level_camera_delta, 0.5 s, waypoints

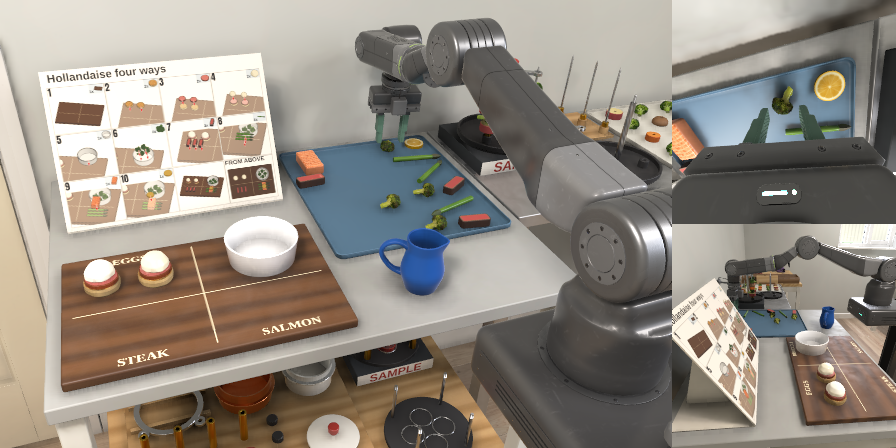R 144 651 1363, -3 100 5, 98 2 19, 43. Base. Camera 696, 1 55 83, 100 -3 0

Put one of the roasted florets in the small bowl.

R498524502500501500494 B500500500
